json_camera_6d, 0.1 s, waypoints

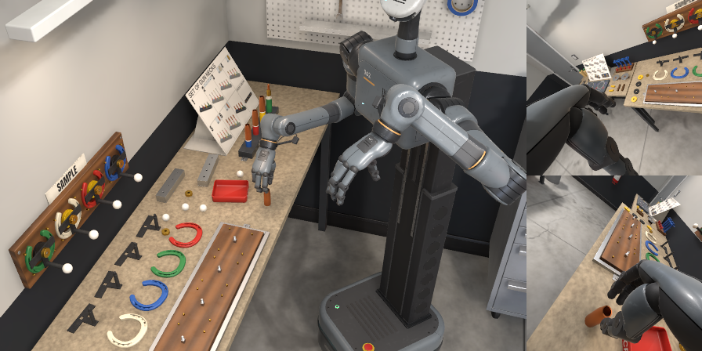R 13 35 2145, 4 78 63, -44 58 -69, 31, tips 16 23 123, 26 70 125, 6 71 125, -13 40 66. L 211 19 1385, 3 78 63, 90 -30 33, 96, tips 17 13 122, 29 -106 123, 6 -107 125, -18 -107 121. Base. Camera 2318, -3 -78 -63
{"right": {"position": [0.013, 0.035, 2.145], "rotation": [0.899, 0.243, -0.364, -0.435, 0.581, -0.688], "gripper": 0.031, "thumb": [0.016, 0.023, 0.123], "index": [0.026, 0.070, 0.125], "middle": [0.006, 0.071, 0.125], "ring": [-0.013, 0.040, 0.066]}, "left": {"position": [0.211, 0.019, 1.385], "rotation": [-0.444, -0.550, 0.708, 0.895, -0.300, 0.328], "gripper": 0.096, "thumb": [0.017, 0.013, 0.122], "index": [0.029, -0.106, 0.123], "middle": [0.006, -0.107, 0.125], "ring": [-0.018, -0.107, 0.121]}, "base": [0.000, 0.000, 0.000]}

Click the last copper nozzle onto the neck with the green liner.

{"right": {"position": [0.014, 0.051, 2.157], "rotation": [0.895, 0.250, -0.371, -0.445, 0.575, -0.687], "gripper": 0.030, "thumb": [0.016, 0.024, 0.123], "index": [0.026, 0.068, 0.125], "middle": [0.006, 0.069, 0.125], "ring": [-0.013, 0.040, 0.066]}, "left": {"position": [0.211, 0.019, 1.384], "rotation": [-0.444, -0.549, 0.708, 0.895, -0.300, 0.329], "gripper": 0.096, "thumb": [0.017, 0.013, 0.122], "index": [0.029, -0.106, 0.123], "middle": [0.006, -0.107, 0.125], "ring": [-0.018, -0.107, 0.121]}, "base": [0.000, 0.000, 0.000]}
